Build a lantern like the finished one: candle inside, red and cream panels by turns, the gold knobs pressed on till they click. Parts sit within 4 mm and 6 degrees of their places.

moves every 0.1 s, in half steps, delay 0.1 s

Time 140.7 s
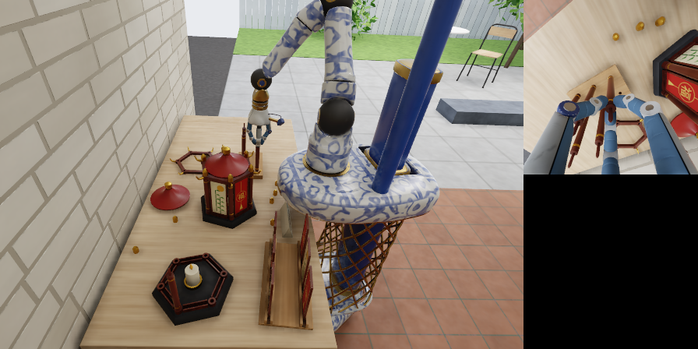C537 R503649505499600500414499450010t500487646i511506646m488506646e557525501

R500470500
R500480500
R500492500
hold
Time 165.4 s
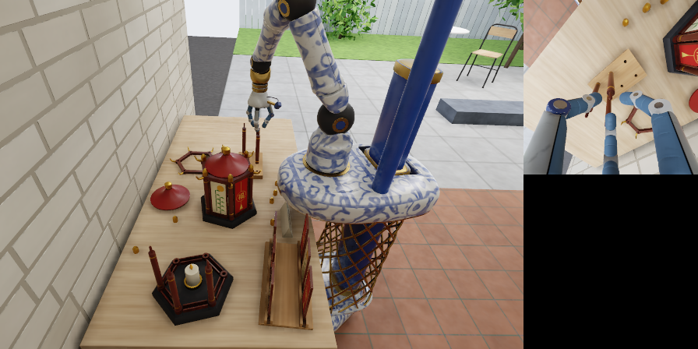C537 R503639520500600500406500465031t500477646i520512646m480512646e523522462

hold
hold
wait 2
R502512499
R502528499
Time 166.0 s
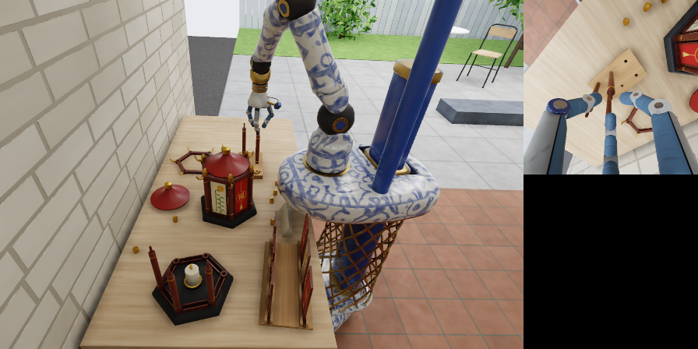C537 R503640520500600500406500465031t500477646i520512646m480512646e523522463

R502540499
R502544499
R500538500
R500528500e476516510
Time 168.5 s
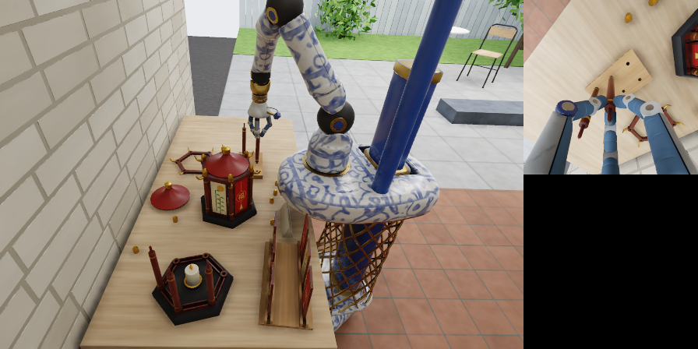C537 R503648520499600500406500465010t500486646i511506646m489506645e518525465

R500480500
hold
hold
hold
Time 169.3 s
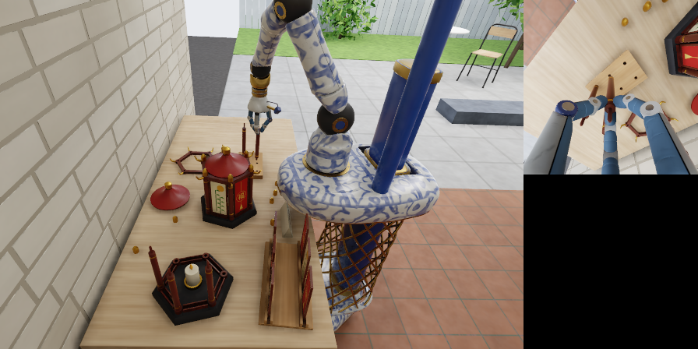C537 R503641516500600501406500465010t500486646i511506646m489506645e526521459

R507452414
R510454408496500498500e648460519
R513460408e674476590
R514464417e655498608
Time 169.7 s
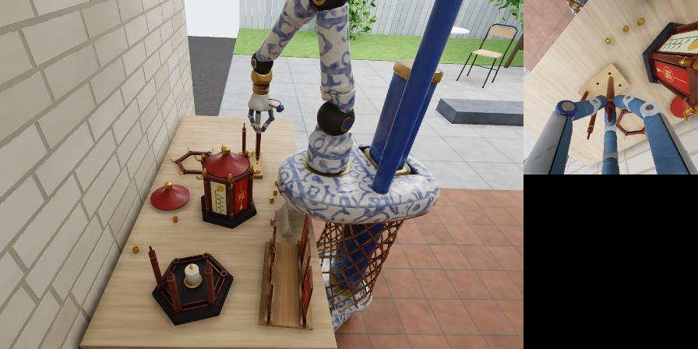C537 R504631497500600500406500465010t500486646i511506646m489506645e556513464

R514462417e615512576
R515458407e588516546
R518456401e569516531
R521456399e551516523
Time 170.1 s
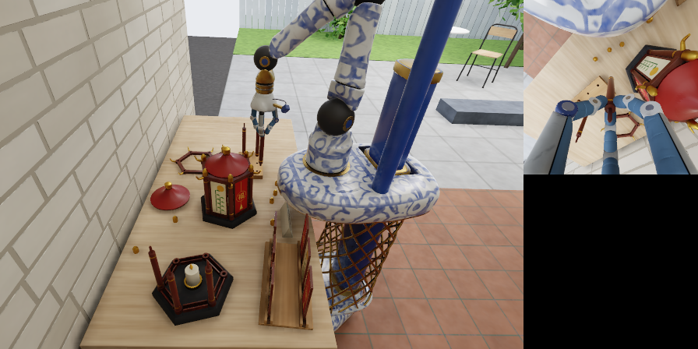C537 R507623479500600501406500465010t500486646i511506646m489506645e577516476

R520458397496500498500
R517458395
R513462392
R507470391
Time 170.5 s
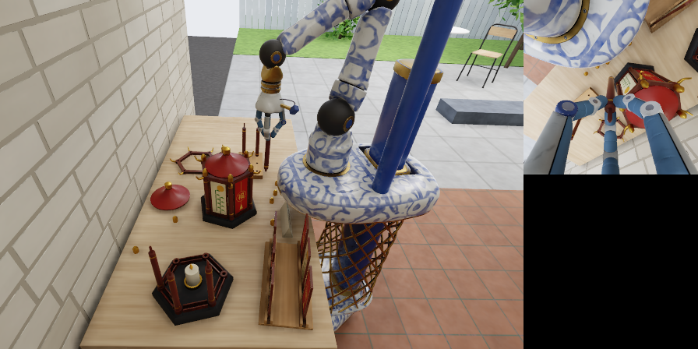C537 R511614457500600501406501465010t500486646i511506646m489506645e581518478

R499482389
R486496390t500512494i486491491m514493492
R475512391
R467528397
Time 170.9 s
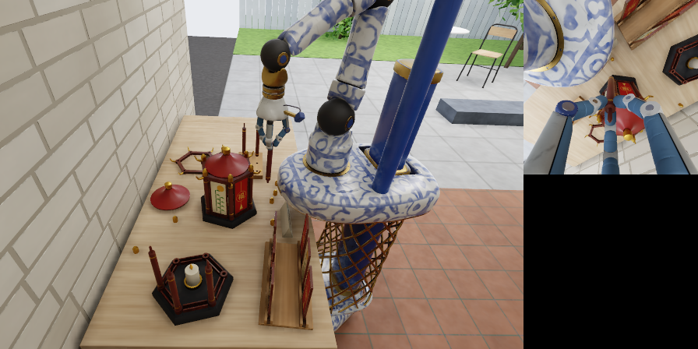C537 R510612434501600500406501465010t500486646i511506646m489506646e571514470

R460540401
R456546405497500499500
R455550408
R455552408
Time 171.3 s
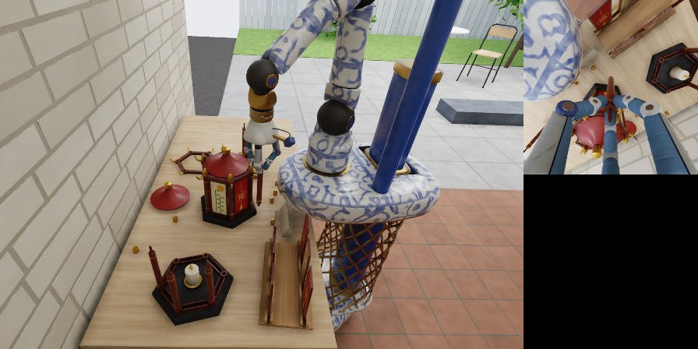C537 R503619416502600500406502465010t500486646i511506646m489506646e558513456

R457554407
R457556407
R460554412
R466548423
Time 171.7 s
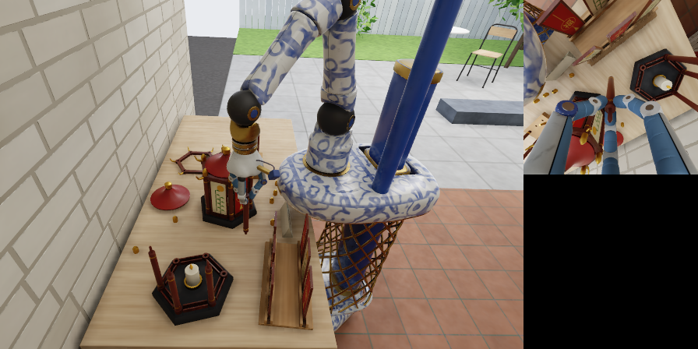C537 R493631394502600500406502465010t500486646i511506646m489506646e539519433

R474538436
R482528457
R489518474498500501500e492516475
hold
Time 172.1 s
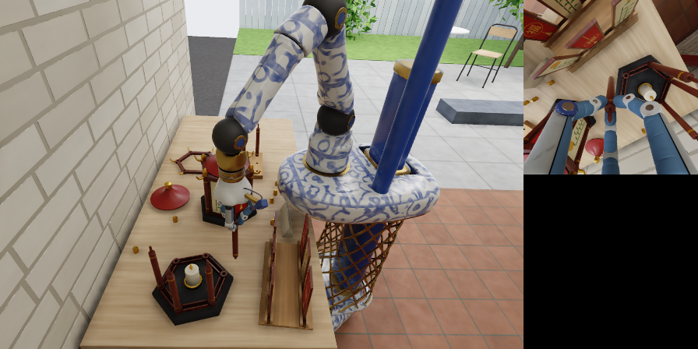C537 R488638382502600499406502465010t500486646i511506646m489506646e534525424

hold
hold
hold
hold
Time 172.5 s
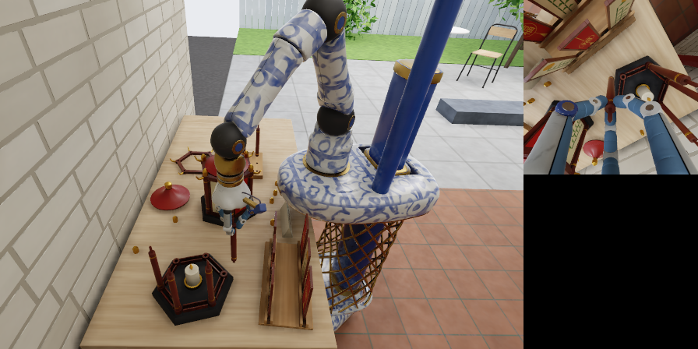C537 R488639382502600499406502465010t500486646i511506646m489506646e534525424

hold
hold
R488502488
R479506476501500502500
R473508470
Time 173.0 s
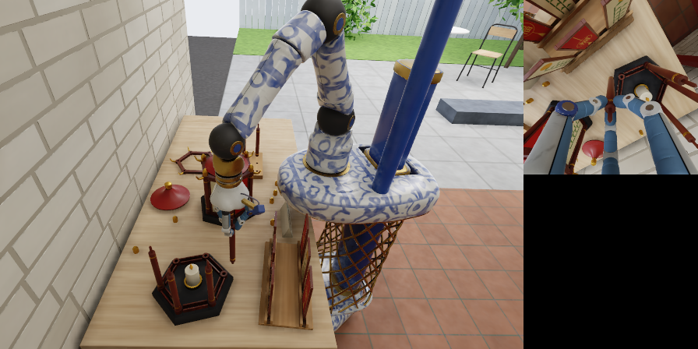C537 R486640379502600499406502465010t500486646i511506646m489506646e532527422

R475508473
R482508481
R488508488
R494512494
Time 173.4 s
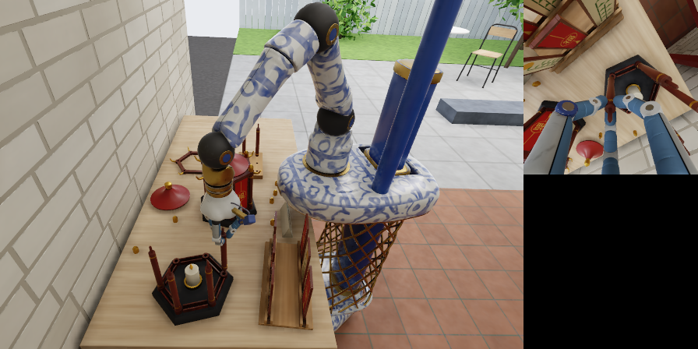C537 R482641375502600499406502465010t500486646i511506646m489506646e530530419

R499518498
R500520500
R500518500
R500512500
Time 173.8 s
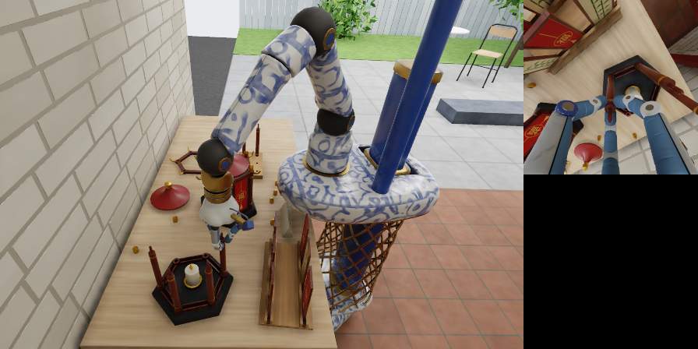C537 R481645374502600499406501465010t500486646i511506646m489506646e528531417

R501504502
hold
hold
Rt500509496i490493494m510495495
Rt500503498i496497498m504498498
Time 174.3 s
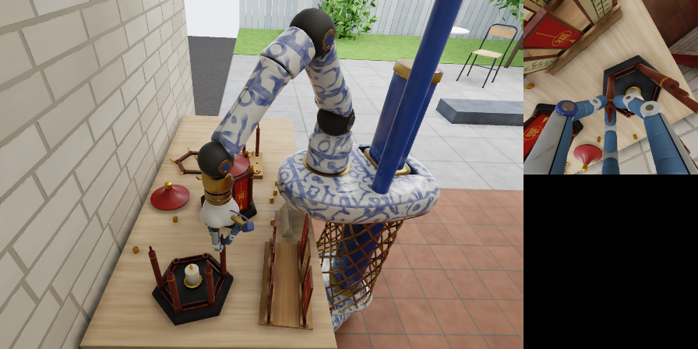C537 R481646374502600499406501465010t500486646i511506646m489506646e528532416

Rt500499500i501500500m499500500
Rt500499500i501501500m499500500
Rt500498500i501501500m499501500
Rt500498500i502501500m498501500
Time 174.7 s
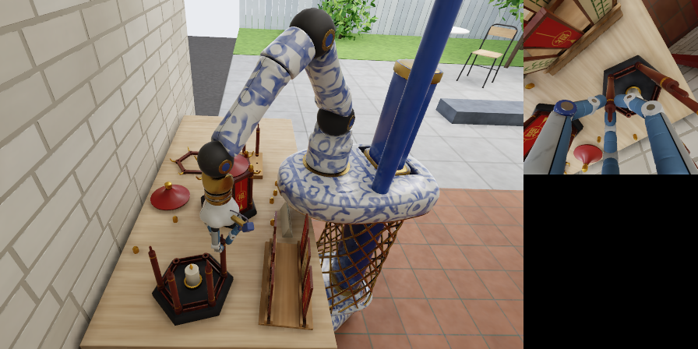C537 R481646374502600499406501465014t500484646i513507646m487507646e528532416

R500500500t500494500i506503500m494503500
Rt500494500i507504500m493504500
hold
hold
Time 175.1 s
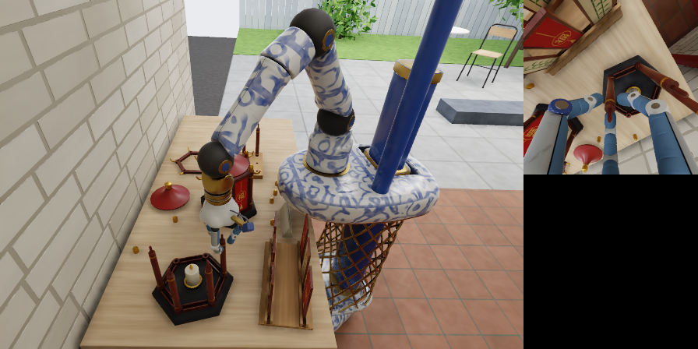C537 R481646374502600499406501465028t500478646i519511646m481510646e528532416

Rt500499500
Rt500499501
Ri500501500
Rm500501500
hold
R500498500
R500492500
R500482500
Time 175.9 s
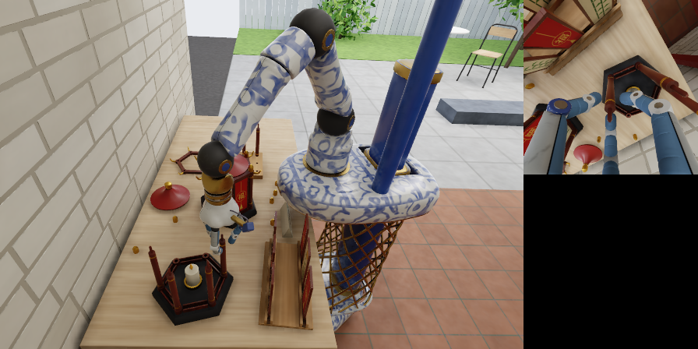C537 R481645374502600499406501465031t500476647i520512647m480512646e528532417

R500464500500498500500
R499448503
R499430514502498499500
R499418531502496499500
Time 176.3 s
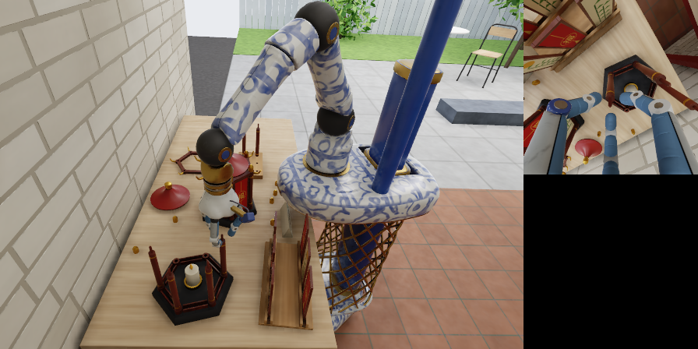C537 R481635376501600499407501464031t500476647i520512647m480512646e531528421

R501418553500494500500
R502428573500494500500
R502442590500494500500
R502456601502494499500
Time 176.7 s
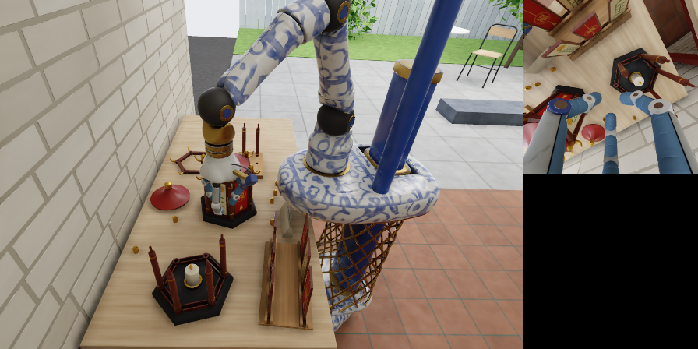C537 R481621387501600499408500460031t500476647i520512647m480512646e537521431

R505468606502494499500
R506478608502494499500
R507486610502494499500
R507494610502494499500
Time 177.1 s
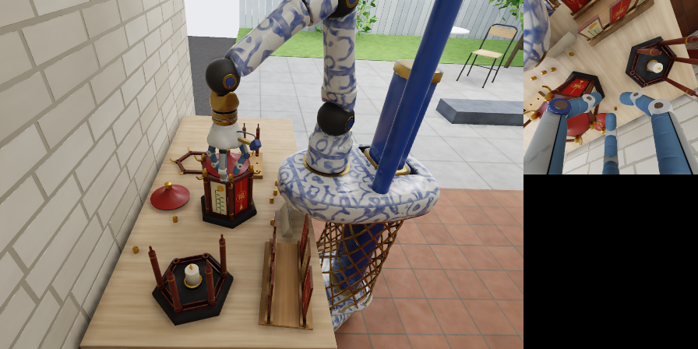C537 R483614413501600499410500456031t500476647i520512647m480512646e547515447

R507500610502492499500
R508502612502492499500
R508506612502492499500
R510510610502494499500
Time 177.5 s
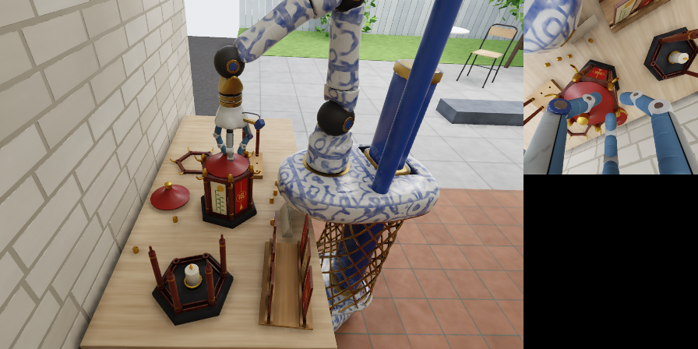C537 R484614433501600499413500451031t500476647i520512647m480512646e552514454

R509514609503494501500
R507516610503492501500
R507518610502492499500
R507520610502492499500
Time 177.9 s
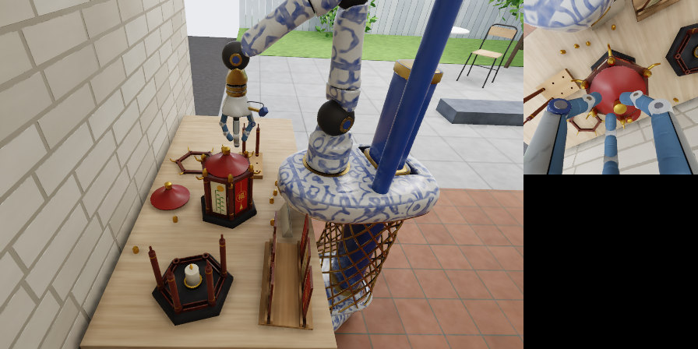C537 R486617457500600499415500447031t500476647i520512647m480512646e556513459

R507522610503494501500
R506524608503494501500
R504526609503494501500
R503528610503492501500
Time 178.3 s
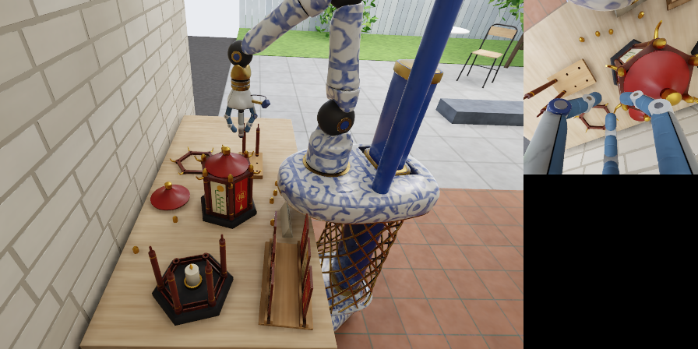C537 R488623482500600499419500442031t500476647i520512647m480512646e550514460

R503528610503494501500
R503530610503494501500e426516504
R501532608503494501500
R500532609503494501500
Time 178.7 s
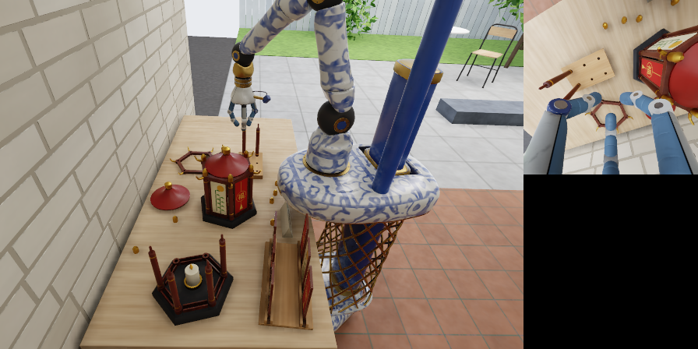C537 R488628502500600499421499438031t500476647i520512647m480512646e540516461

R499532608503494501500
R498534606
R498532594502496499500
R498528578
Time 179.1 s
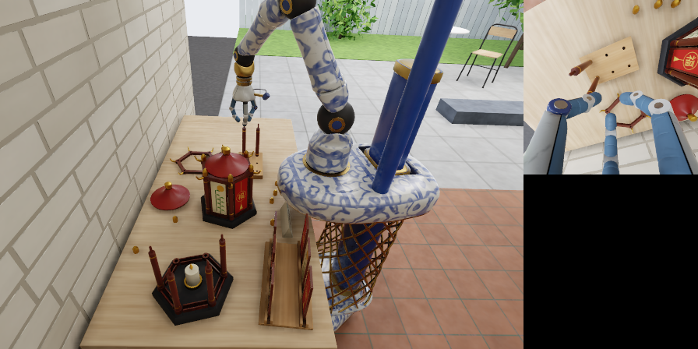C537 R488636526500600499424500435031t500476647i520512647m480512646e522524471

R495522554
R496514533
R499508514
hold
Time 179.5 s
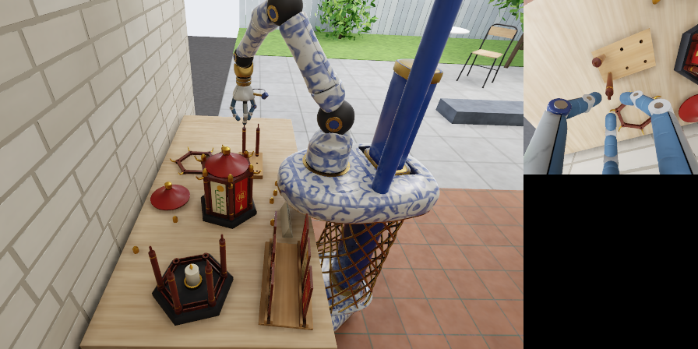C537 R487639534500600499424500435031t500476647i520512647m480512646e517528476

R501500502
hold
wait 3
R500514500
R500530500e481514504
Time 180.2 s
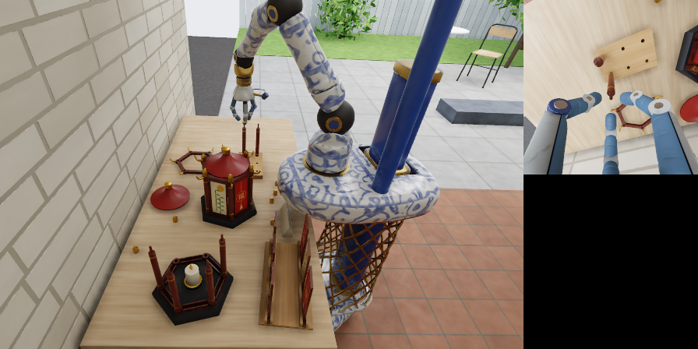C537 R488639535500600500424500435031t500476647i520512647m480512646e517528477

R500542500
R500544500
R502538499
R502530499
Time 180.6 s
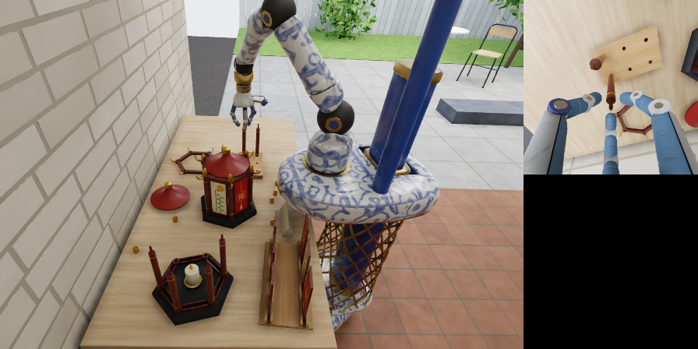C537 R488648535500600500424500435031t500476647i520512647m480512646e512532479

R500516500
hold
hold
hold
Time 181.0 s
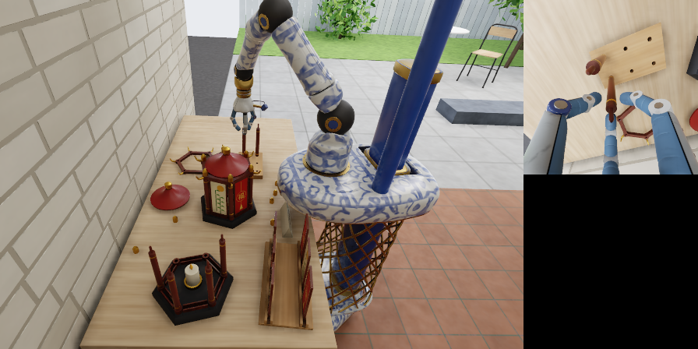C537 R487651535500600500424500435031t500476647i520512647m480512646e512533480

Rt500505500i496497500m503498500
hold
Rt500506500i496497500m503498501
Rt500506500i496497500m503498501
Rt500505500i496498500m504498500
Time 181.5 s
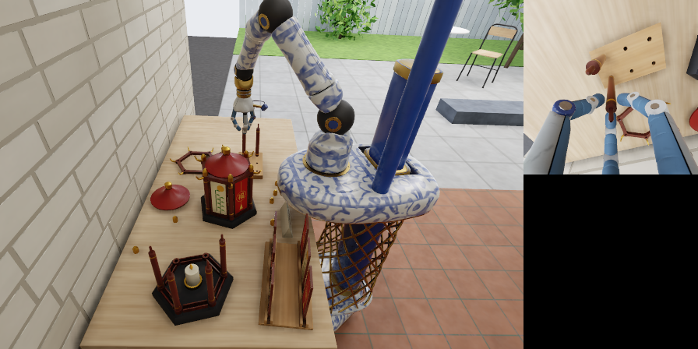C537 R487651535500600500424500435021t500483647i516509647m483510647e512533480

Rt500506500i495498500m505497500
Rt500506500i495498500m505497500
Rt500506500i495497500m505497500
Rt500504497i494496496m506496496
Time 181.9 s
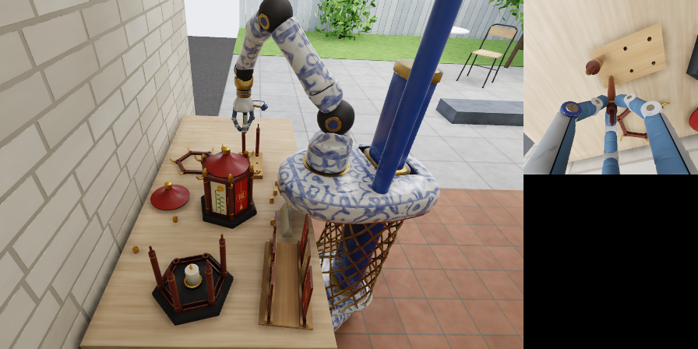C537 R487651535500600500424500435013t500488648i513508648m486508648e512533480

Rt500509494i488492492m513492492
Rt500513492i483490488m517490488
Ri484491490m516491490
R500494500t500512493
R500484500
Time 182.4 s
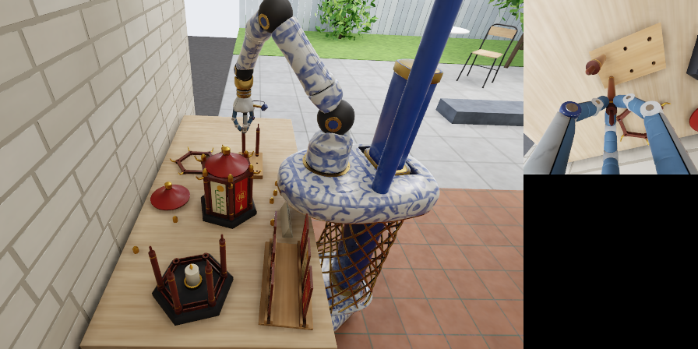C537 R487651535500600500424500435010t500489646i512506646m487507646e512533480

R500474500
R500466500
R500472500
R500486500
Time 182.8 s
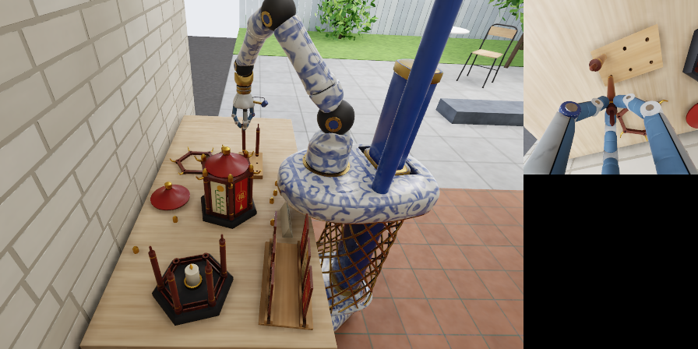C537 R488646535500600500424500435010t500489646i512506646m487507646e514531478

hold
hold
hold
R495498487
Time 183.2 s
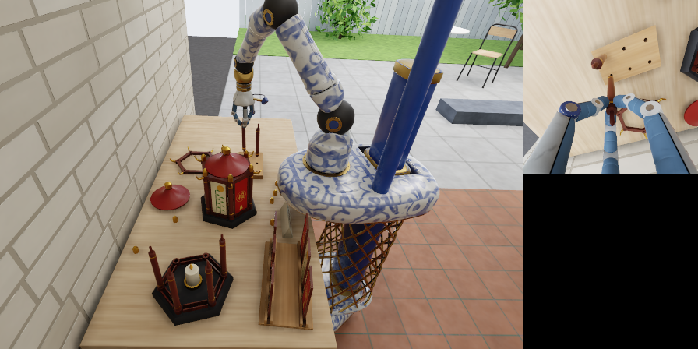C537 R488644535500600500424500435010t500489646i512506646m487507646e515530478

R487494470
R475488445
R461484426501500502500
R447482415
